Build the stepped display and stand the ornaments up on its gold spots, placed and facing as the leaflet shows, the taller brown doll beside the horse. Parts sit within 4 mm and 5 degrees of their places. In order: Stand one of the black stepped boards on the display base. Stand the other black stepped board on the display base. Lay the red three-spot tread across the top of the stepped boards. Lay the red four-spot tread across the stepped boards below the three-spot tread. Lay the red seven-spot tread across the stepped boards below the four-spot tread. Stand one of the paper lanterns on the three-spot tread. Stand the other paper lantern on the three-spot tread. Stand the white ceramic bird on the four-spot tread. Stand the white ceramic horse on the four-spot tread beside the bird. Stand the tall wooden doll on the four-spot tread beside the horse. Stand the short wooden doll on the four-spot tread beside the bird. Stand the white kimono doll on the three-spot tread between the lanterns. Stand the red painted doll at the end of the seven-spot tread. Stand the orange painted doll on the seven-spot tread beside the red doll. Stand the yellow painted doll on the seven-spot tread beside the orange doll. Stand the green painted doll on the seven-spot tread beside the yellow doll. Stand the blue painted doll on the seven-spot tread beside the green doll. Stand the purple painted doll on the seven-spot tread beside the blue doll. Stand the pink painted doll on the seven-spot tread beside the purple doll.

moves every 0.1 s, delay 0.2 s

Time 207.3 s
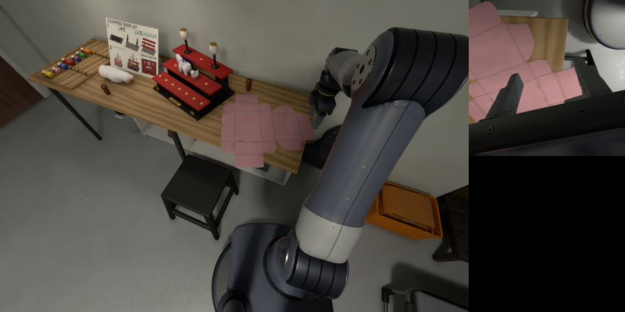C557 R575634379501600502493502400068e556536306 E506557

B562467515
B560469515
B558470515
B554471513
B550473512
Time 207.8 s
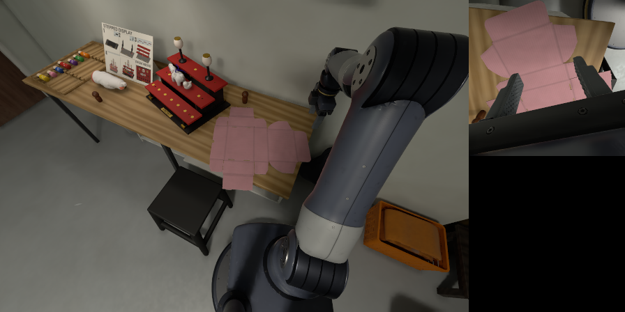C557 R575634379501600501493501400068e554536302 E506557

B546475512
B541478511
B535481509
B529485507
B523488505
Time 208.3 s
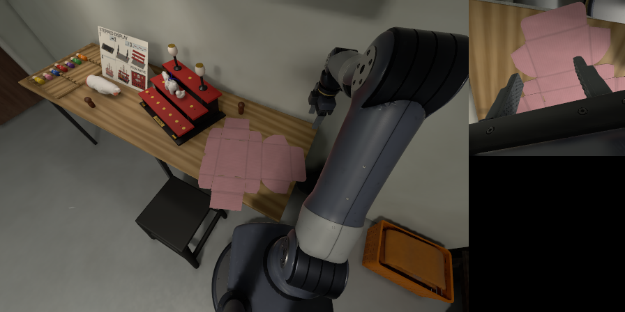C557 R575634379501600501493501400068e554536303 E506557

B516491504
B509495503
hold
hold
hold
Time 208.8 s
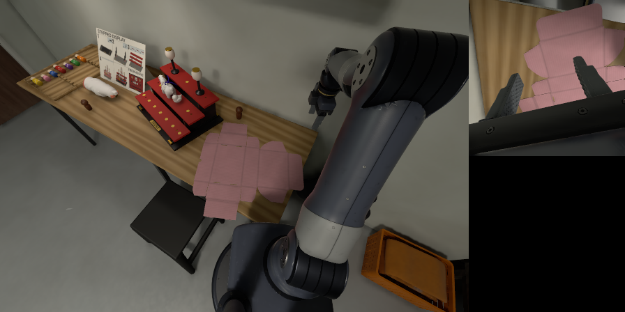C557 R575634379501600501493501400068e555536305 E506557

hold
R495501502501498498500
R488503504502496497492
R481505507503493495500
R476506509504491493500
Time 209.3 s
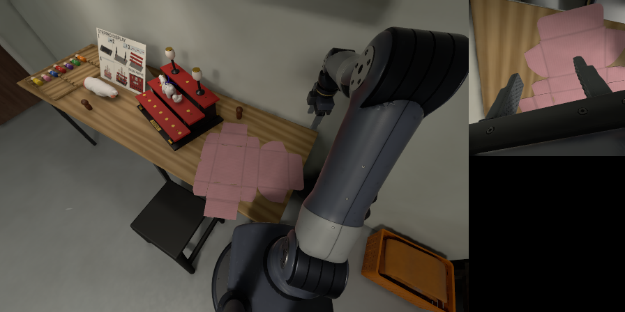C557 R573634380503600503496503400064e554536306 E506557

R470507511505489492500
R466508513507487491500
R465509514508486491500
R464509514508486492500
R465510514507486492500
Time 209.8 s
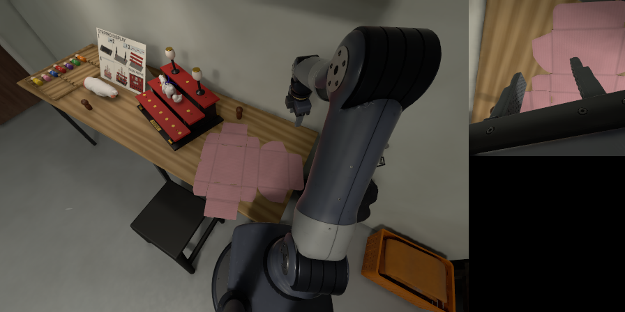C557 R556639387517597516519513403060e544536307 E506557

R466511515508486492500
R468512515508486493500
R469512515507485493500
R470512515507485492500
R471512515508486492500
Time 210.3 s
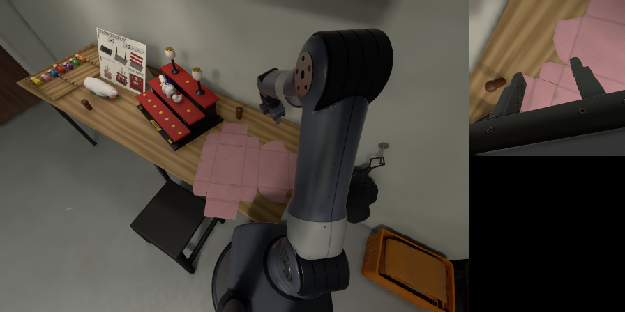C557 R539645394523592533543520412060e536538309 E506557

R473513515508486492500
R474513516507485492500
R473514517507485492500
R474514518507485492500
R475515521506485493500
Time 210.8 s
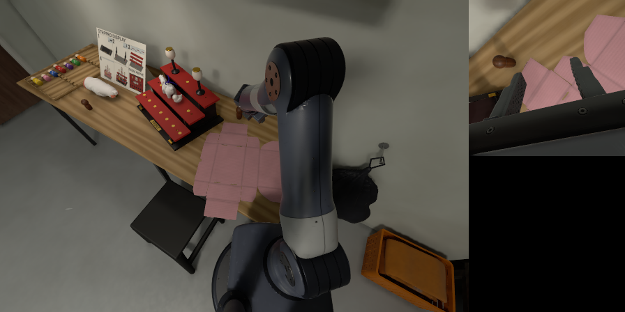C557 R523652403525582551569522431060e527543315 E506557

R476516523505484493500
R479518526505484493500
R481519528505484493500
R484521532505484492500
R487523534504485491500
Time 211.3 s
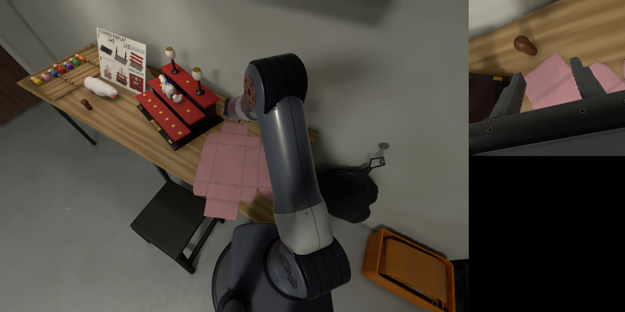C557 R510662416519573566589516457060e519554324 E506557

R492525535504486491500
R497525534504487491500
R501523531503491494500
R504519526502495497500
R504514519
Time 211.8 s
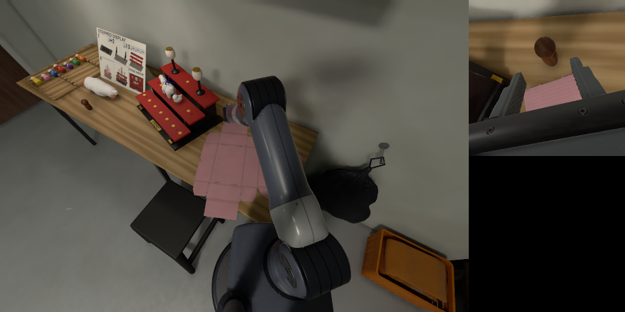C557 R504676435512566575598503482060e516573336 E506557

R503509511
R502503505
hold
R502499499500500500500
R501499499
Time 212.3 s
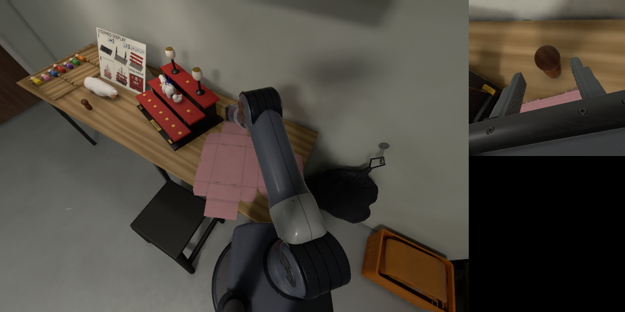C557 R505682442510565576599501485060e517584341 E506557

hold
hold
R502503504
R503507509
R503511514
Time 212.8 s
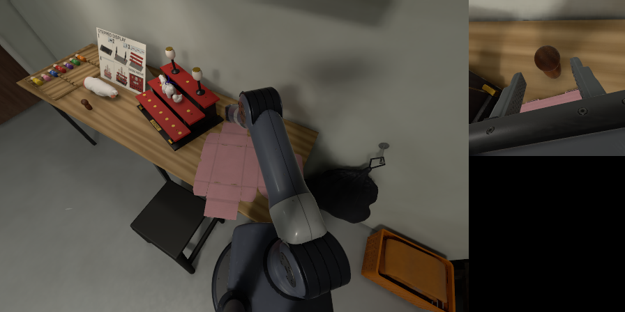C557 R505682443510565576599501485060e518584341 E506557

R503512516
R503512515
R503510513
R502507509
R502505506
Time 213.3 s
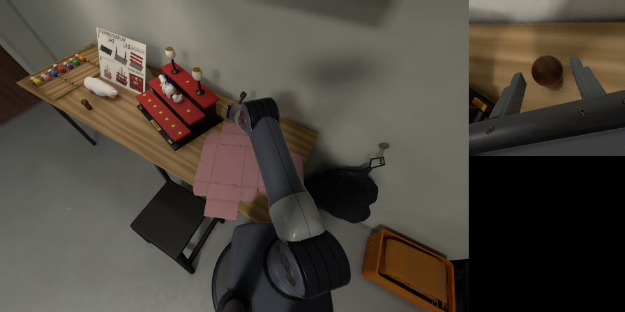C557 R506689451511565576599501485060e519595344 E506557

hold
R501500500
hold
R501499499500500500460
R501499499500500500460
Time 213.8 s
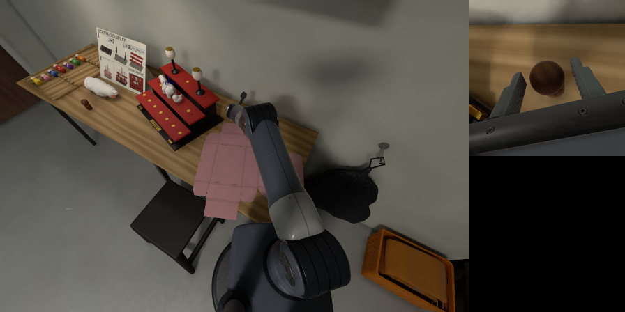C557 R507691453510565576599501485060e519600345 E506557

R501498499500500500460
R500498499500500500460
R500499499501500500460
hold
R501499499500500500500
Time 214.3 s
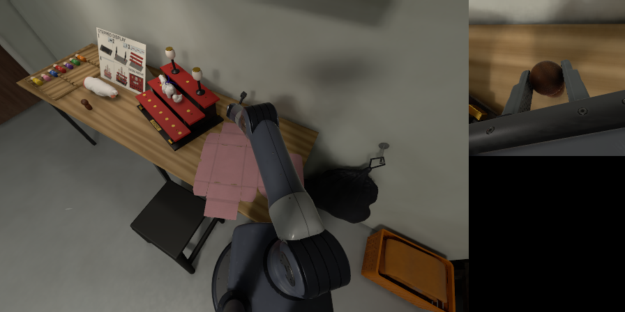C557 R507691453511565576599501485038e519600345 E506557

hold
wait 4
R502499499
hold
hold
hold
